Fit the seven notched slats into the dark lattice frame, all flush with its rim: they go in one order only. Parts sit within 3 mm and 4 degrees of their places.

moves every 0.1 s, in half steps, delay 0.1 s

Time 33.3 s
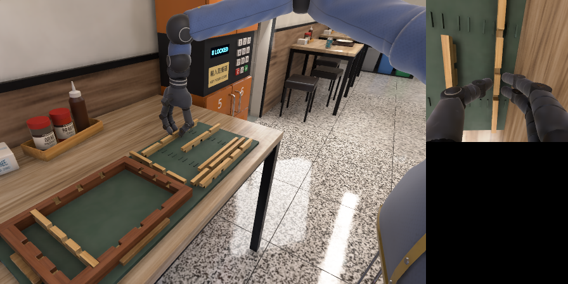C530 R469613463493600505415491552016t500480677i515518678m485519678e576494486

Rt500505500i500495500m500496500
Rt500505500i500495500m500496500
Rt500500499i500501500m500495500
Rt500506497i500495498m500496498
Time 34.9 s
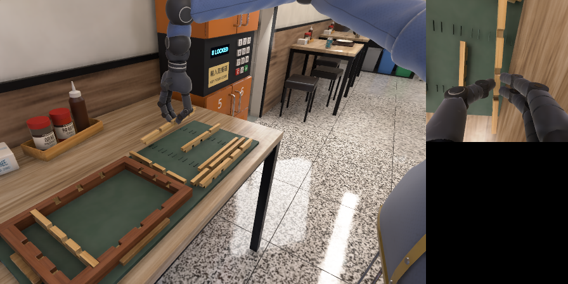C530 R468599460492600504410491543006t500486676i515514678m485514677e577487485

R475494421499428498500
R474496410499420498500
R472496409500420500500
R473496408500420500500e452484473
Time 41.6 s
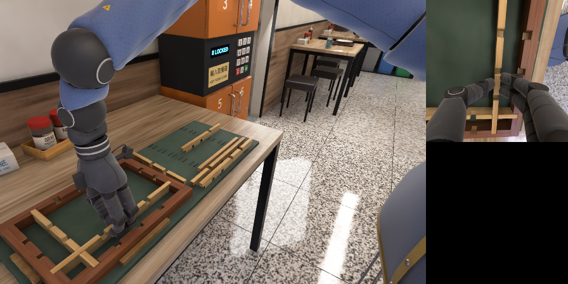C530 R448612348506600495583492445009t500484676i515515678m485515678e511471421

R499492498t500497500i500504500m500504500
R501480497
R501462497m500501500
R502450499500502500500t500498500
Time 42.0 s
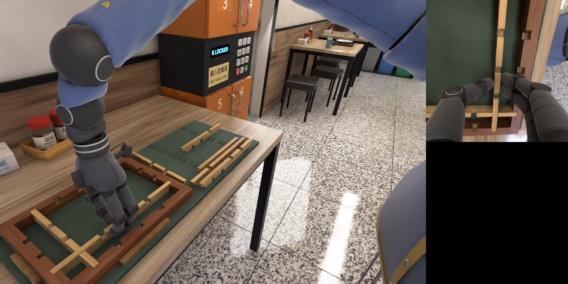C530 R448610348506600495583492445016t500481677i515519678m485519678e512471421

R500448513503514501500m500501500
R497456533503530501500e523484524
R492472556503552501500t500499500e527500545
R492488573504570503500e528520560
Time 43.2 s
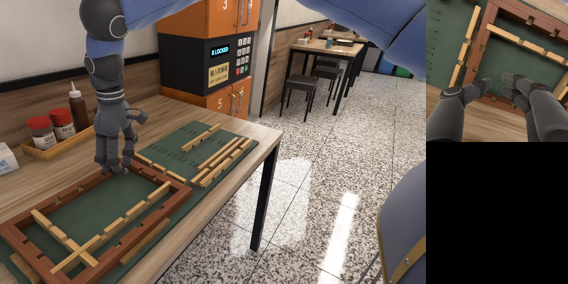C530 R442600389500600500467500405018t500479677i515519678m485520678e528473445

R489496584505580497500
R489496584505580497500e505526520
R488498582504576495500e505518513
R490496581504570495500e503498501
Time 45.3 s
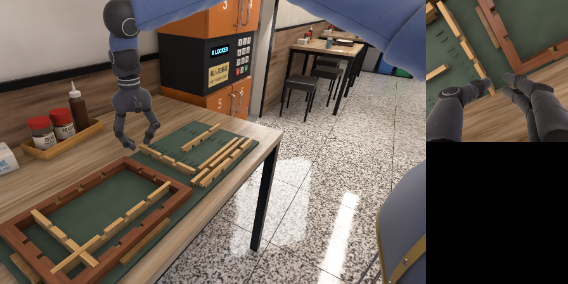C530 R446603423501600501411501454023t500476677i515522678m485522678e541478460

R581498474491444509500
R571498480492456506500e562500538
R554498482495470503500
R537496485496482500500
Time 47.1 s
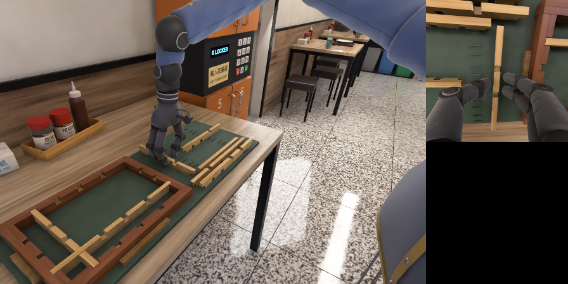C530 R468612417496600493443491418024t500476677i515522678m485522678e558481473

hold
hold
hold
Rt500504500i500495500m500496500
Rt500505500
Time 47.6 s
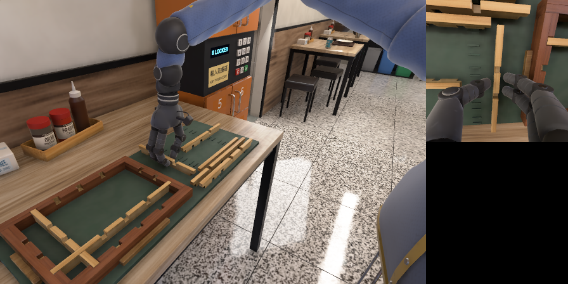C530 R468613417495600493443491418023t500477677i515522678m485522678e558481473

Rt500505500i500495500m500495500
Rt500505500i500494500m500495500
Rt500505500i500495500m500495500
Rt500505500i500494500m500495500
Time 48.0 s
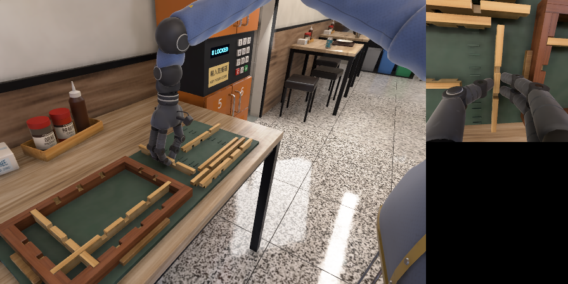C530 R468613417495600493443491418011t500483677i515515678m485516678e558481473

Rt500501500i500498500m500499500
Rt500511495i500491496m500493497
Rt500521489i500483492m500485493
Rt500529484i500478489m500479490
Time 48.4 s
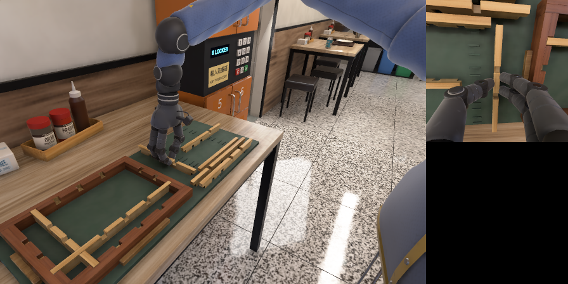C530 R468613417495600493443491418008t500484677i515513678m485514678e558481473

Rt500527485
R501490497t500527486i500478490m500479491
R501482497
R501464497
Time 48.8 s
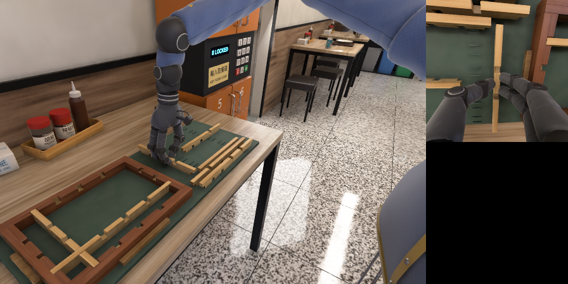C530 R467612417495600493443491418006t500485676i515513678m485514678e558481473

R501448497
R501440497500498500500
R500442496500494500500e510470493
R495460485500478500500e495474485
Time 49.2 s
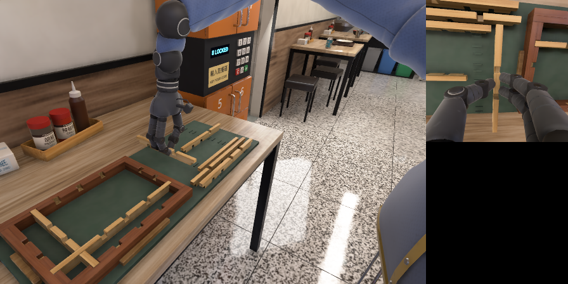C530 R468602417495600493444491418006t500485676i515513678m485514678e561477473

R487478471500460500500e477480478
R480492461502440499500e460486469
R474496453502426499500e449482461
R470498450500422500500e445480454
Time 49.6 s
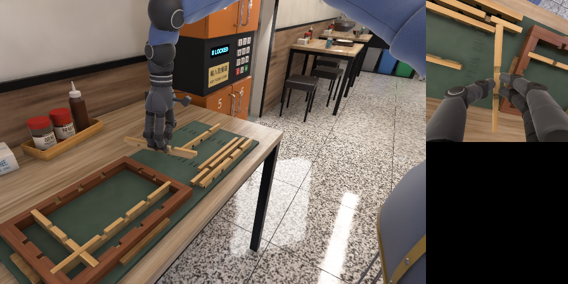C530 R464598411498600492474492404006t500485676i515513678m485514678e557471468

R470496450500422500500e446480451
R470496450500420500500e443480446
R469496448500418500500e441478442
R467496449500420500500e442502453
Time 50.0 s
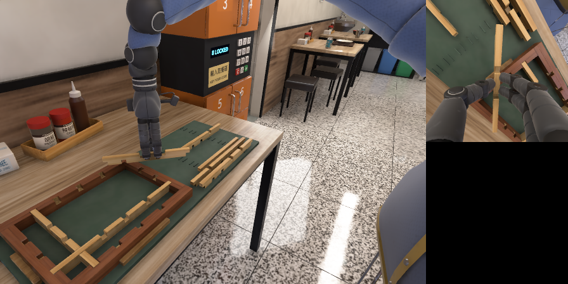C530 R458598401503600492531492405006t500485676i515513678m485514678e546466458

R465496448500420500500e444512457
R465498448500420500500e443500446
R463496445500420500500e442482431
R464496442500420500500e445476423
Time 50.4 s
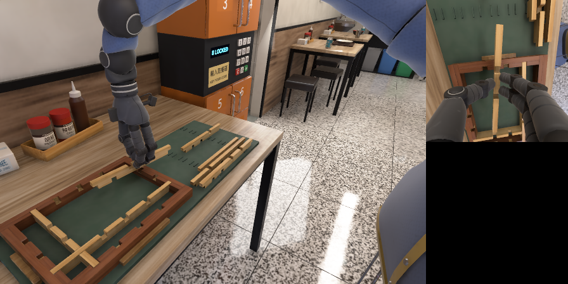C530 R451598391507600495578491438006t500485676i515513678m485514678e534465446

R465498444501418502500e448484423
R462496443501418502500e451504439
R463498445500420500500
R462498443500420500500
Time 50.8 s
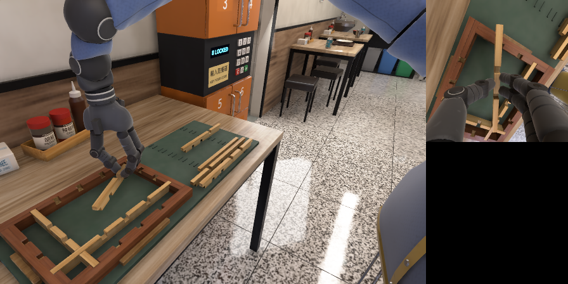C530 R443598379509600500599491492006t500485676i515513678m485514678e523461431

R462496439500420500500
R465496435500422500500e461498428
R465498439500426500500e463510440
R467498443498432501500
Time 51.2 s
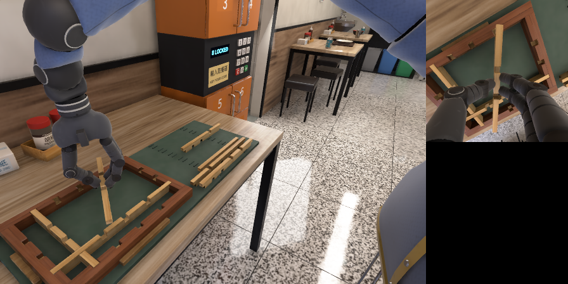C530 R435598366508600505587491548006t500485676i515513678m485514678e515459415

R470498446498440501500
R478498453501452502500
R482498460501464502500
R486502471501478502500
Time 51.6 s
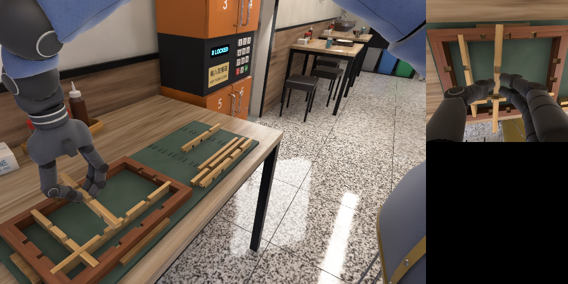C530 R429599356505600507562491578006t500485676i515513678m485514678e510458402

R491508482500488500500
R496512488500494500500
R499512494
R500512496
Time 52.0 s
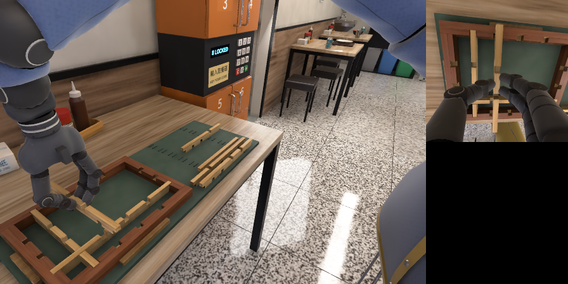C530 R427601353505600508555491583006t500485676i515513678m485514678e508459398

R501512497
R501510497
R502506499
Rm500478490
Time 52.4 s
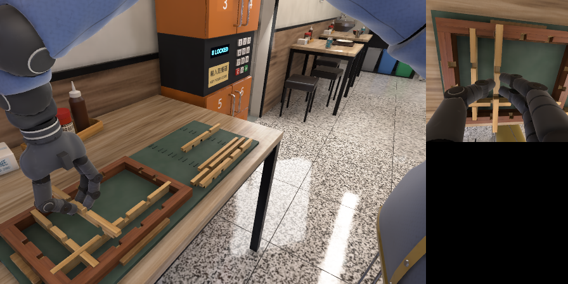C530 R427604353505600508555491583006t500485676i515513678m485514678e507461398

hold
R501498497
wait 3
R501498497
hold
R502502495498502501500
R503504492
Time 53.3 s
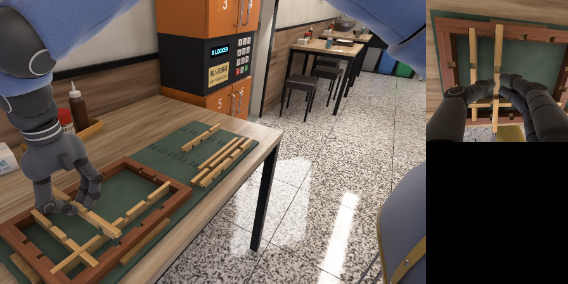C530 R428604353505600508555491583006t500485676i515513678m485514678e506461398

R503508492498502501500
R503510492
R503514496496502497500
R501516497495500494500
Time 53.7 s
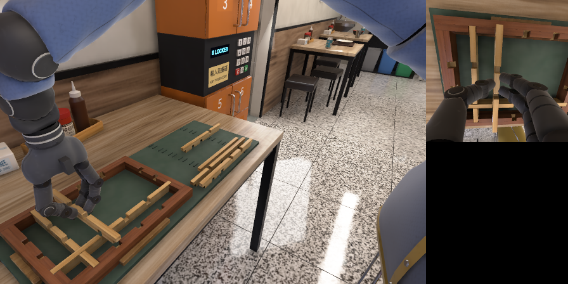C530 R428606352504600506556492583006t500485676i515513678m485514678e506463399

R500514500
R499510498498500496500
R499504498
R497502499
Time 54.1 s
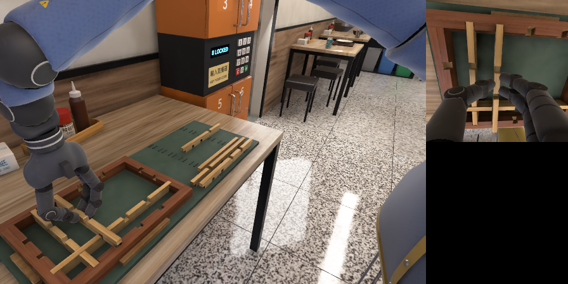C530 R428609352508600504556493583006t500485676i515513678m485514678e505466400

R496500500
R496500502e492520506
R497502499e491528513
R500504500499500498500e491528513
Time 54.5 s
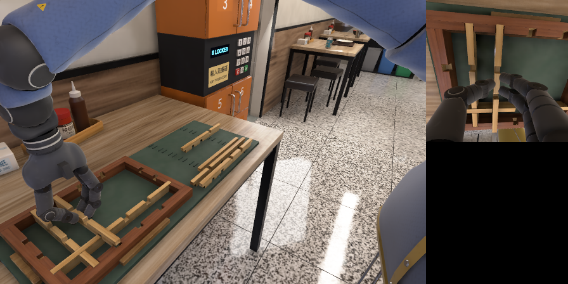C530 R427610352508600503556493583006t500485676i515513678m485514678e504467400

R503506496501500502500e494518505
R506508495503500505500e496510502
R506508495505500506500e497508499
R503506496505500504500e496506497
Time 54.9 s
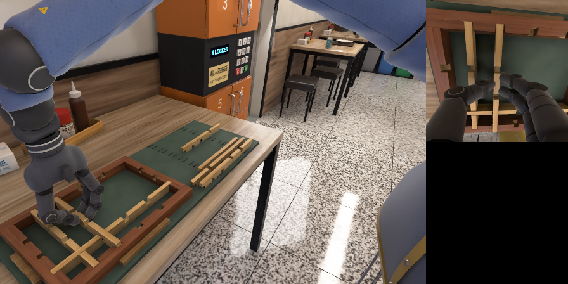C530 R427612352507600504556493583006t500485676i515513678m485514678e504470402

hold
hold
hold
R503502496t500520491i500483493m500483493
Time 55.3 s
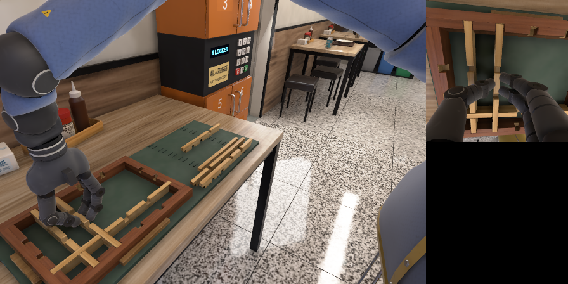C530 R427612352505600506556492582006t500485676i515513678m485514678e503470402

Rt500507497i500494498m500494498
Rt500499500i500501500m500501500
R503500496t500498500i500502500m500502500
R501494497t500497500i500503500m500503500
R501484497t500497500i500503500m500503500
R501466497i500503500m500503500
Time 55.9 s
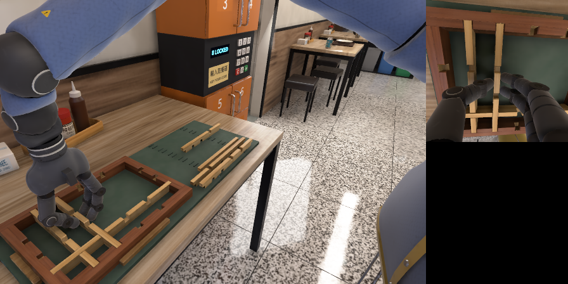C530 R427612352505600506556492582013t500482676i515516678m485517678e503470402

R504452498501502502500t500498500i500503500
R515446503501510502500
R534452510500522500500t500499500
R564470524500542500500
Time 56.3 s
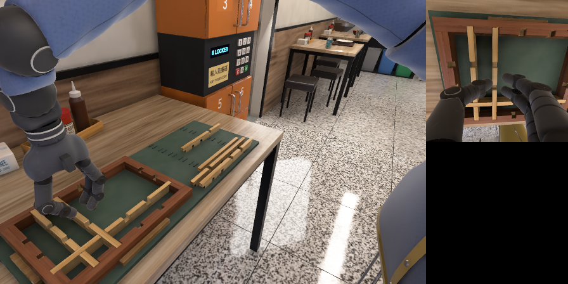C530 R429603352504600506560493579018t500479676i515519678m485519678e506465403

R589486533500562500500
R606496540502572499500
R610498540501576497500e551514600
R611498538501578497500e555518600
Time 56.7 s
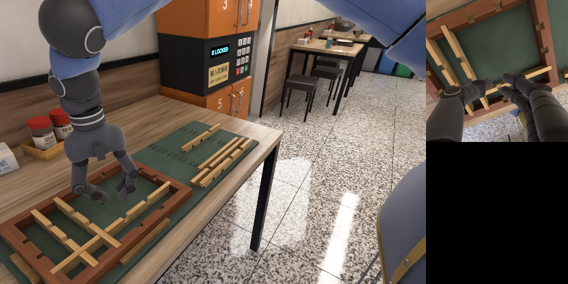C530 R448600360506600504588493546018t500479676i515520678m485519678e515464421

R612498540499578498500e562520601
R612498540499578498500
R613500541501576497500
R609500539501570497500
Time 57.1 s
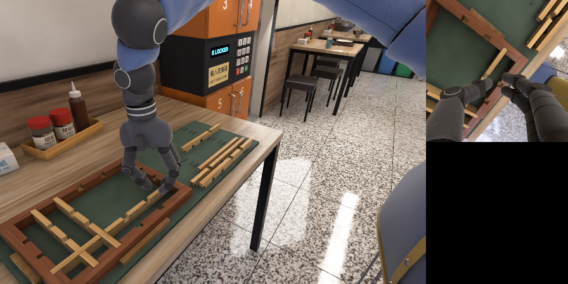C530 R471600369506600499599494492018t500479676i515520678m485519678e529467442

R604500537501564497500e574520579
R591502532500550496500e567516565
R575504525500536496500e552516550
R551506517499522498500e538514535
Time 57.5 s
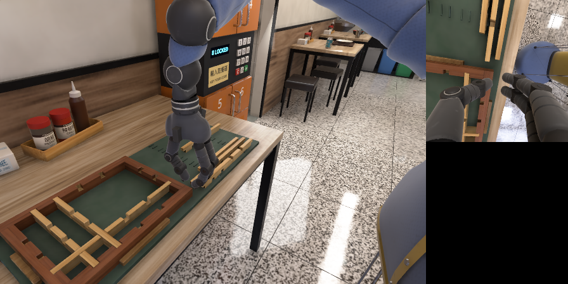C530 R491601377506600497587493452018t500479676i515520678m485519678e544471459

R533506508499512498500e523512524
R518506504
R507504501
R502502499
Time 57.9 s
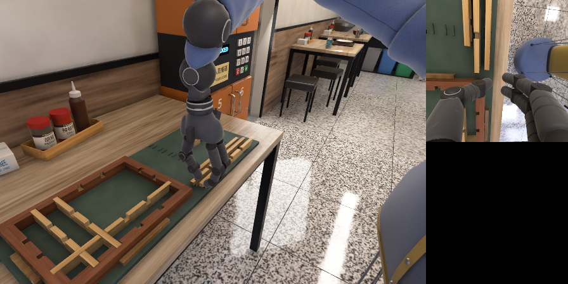C530 R497602379507600495583492445018t500479676i515520678m485519678e550473464

R501500497
hold
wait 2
R500508500
R501518502
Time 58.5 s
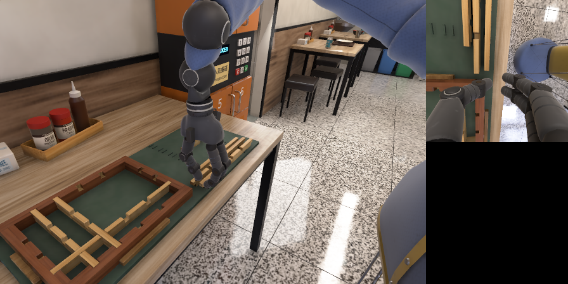C530 R497603379507600496583492445018t500479676i515520678m485519678e550473464

R501528502
R500530500
R499526498
R499516498
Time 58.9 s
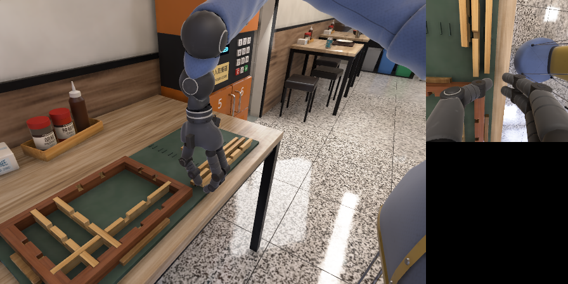C530 R497608380507600495583491445018t500479676i515520678m485519678e548477465

R502506499
hold
R507498505
R511498512
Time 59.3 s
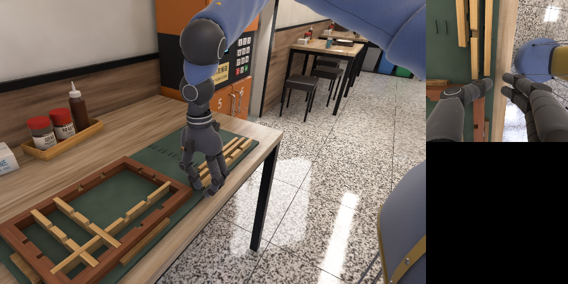C530 R497611380507600496583492445018t500479676i515520678m485519678e547479465

R519498524e531500520
R525498532e540500527
R528496537t500499500e548502532
R530498541e551504535
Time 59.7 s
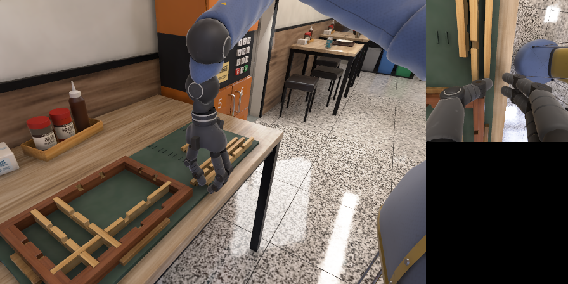C530 R501611385507600495583492445018t500479676i515520678m485519678e553479469

R530498541
R529498539
R529498539
R529498539
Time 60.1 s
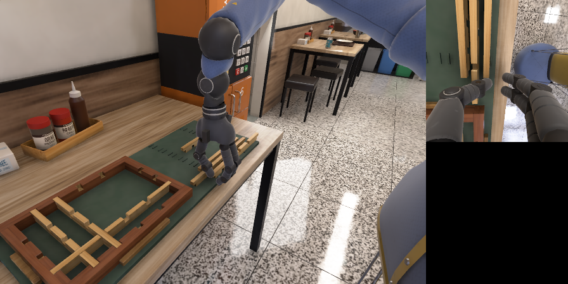C530 R507611394507600495583492445019t500479676i515520678m485519678e563479475

R532498540
R529498539e555506528
R529498539e552504523
R527498536e549504522
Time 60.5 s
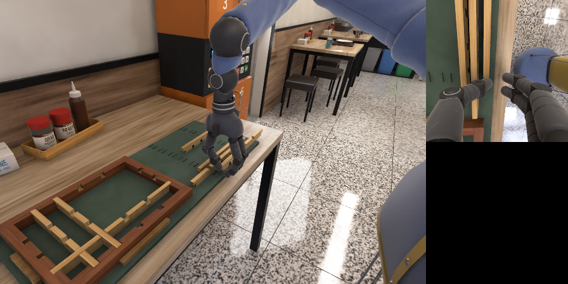C530 R513611403507600495583492445019t500479676i515520678m485519678e573481481

R523498527t500500501
R513496516
R505492506
R501484497
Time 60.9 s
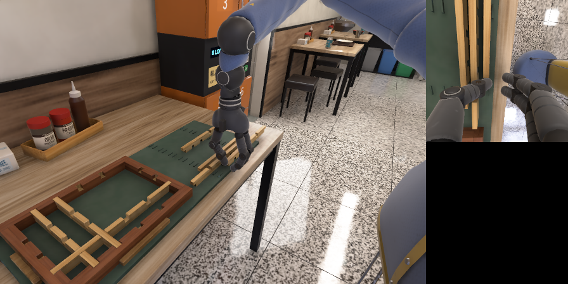C530 R517611410507600496583492445019t500479677i515520678m485519678e581481484

R496468488
R493456486t500500499
R498462496
R510478515
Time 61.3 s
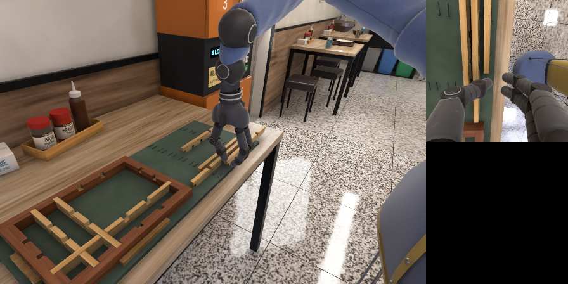C530 R516605409507600496583492445019t500479677i515520678m485519678e582478483

R526492547e563508522
R542496573e592518532
R550496589e610528536
R554496594e617532535
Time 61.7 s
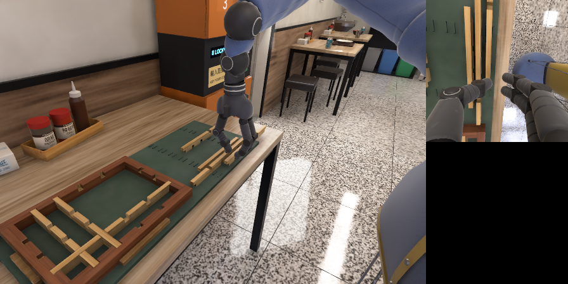C530 R521603418507600496583492445019t500479676i515520678m485519678e593479487

R553498594501500502500e614534525
R553498594e611538520
R552496593e604538515
R548496586
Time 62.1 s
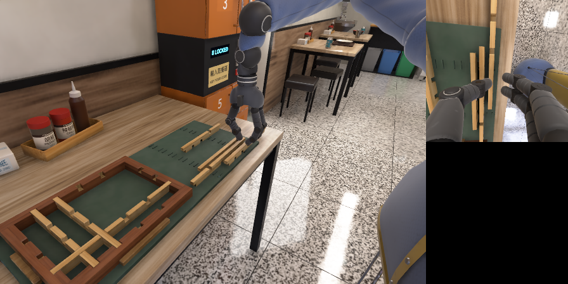C530 R532603438506600495583492445019t500479676i515520678m485519678e618486492

R540498570
R528498551
R515496530
R509496513
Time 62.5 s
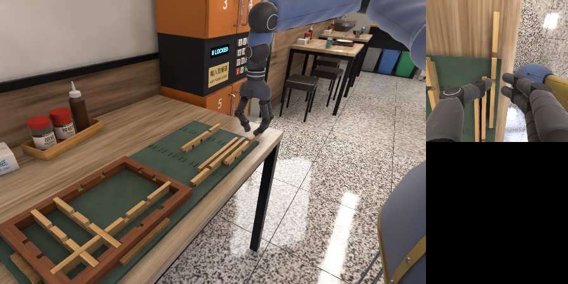C530 R540603454506600495583492445019t500479676i515520678m485519678e634493494

hold
hold
hold
R500504500
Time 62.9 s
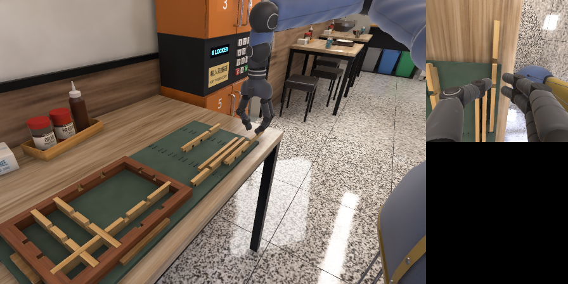C530 R541602456506600496583493445019t500479676i515520678m485519678e636494494

R498514501
R497530504502500499500
R497542504e488512504
R499538503e495510503
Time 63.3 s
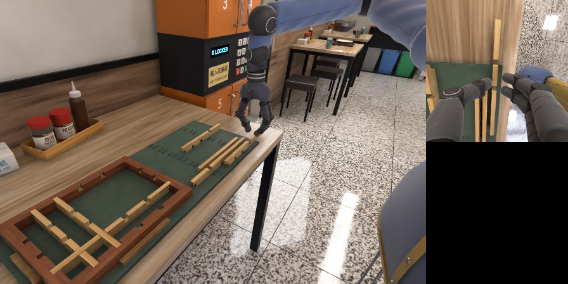C530 R541606457507600496583492445019t500479676i515520678m485519678e634495495

R502526499
R501512497
R501504497
R501500497
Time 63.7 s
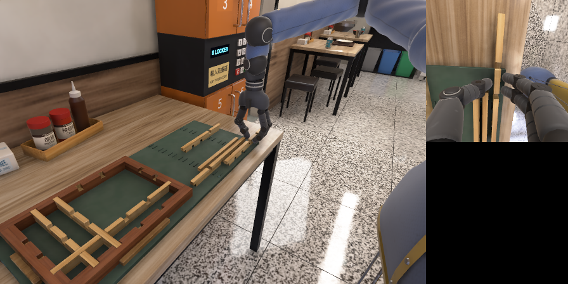C530 R541613457507600497583492445019t500479676i515520678m485519678e632496495

hold
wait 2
Rt500504500i500494500m500495500
hold
Rt500504500i500494500m500495500
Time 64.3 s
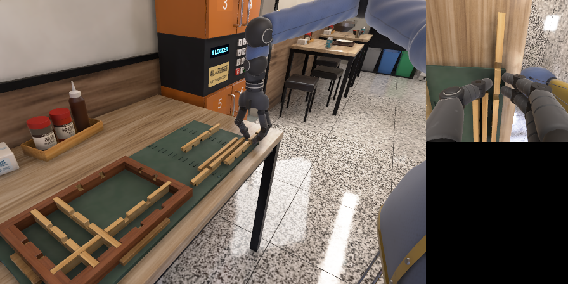C530 R541613457507600497583493445017t500479676i515518678m485518678e632496495

Rt500504500i500494499m500495500
Rt500501500i500498499m500499500
Rt500510496i500492497m500492497
Rt500520490i500484493m500485493
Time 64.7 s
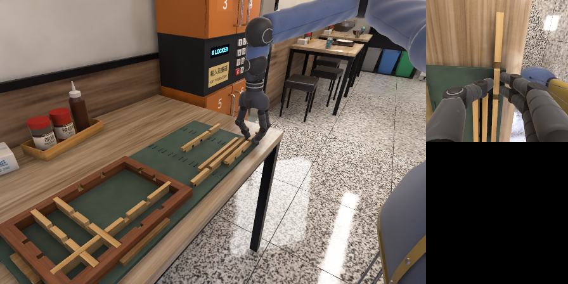C530 R541613457507600497583493445010t500482677i515514679m485514679e632496495

Rt500527486i500478490m500479490
R501494497
R501488497i500478490m500479490
R501474497
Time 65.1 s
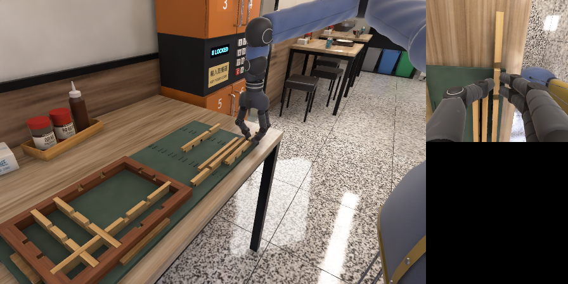C530 R541613457507600497583493445006t500485675i515513678m485513678e632496495

R501454497
R499442498
R498438496e511478495
R485452483
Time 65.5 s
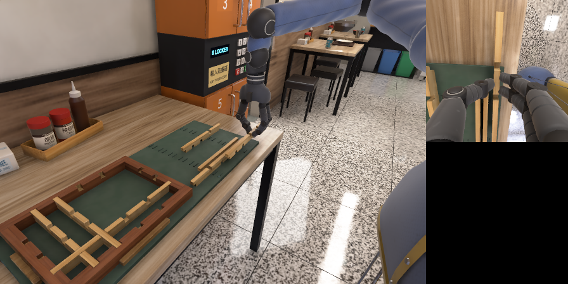C530 R541605457506600497583493445006t500485676i515512678m485513678e634495495

R461470464
R436486440
R416494424e388456487
R408496412e373456479
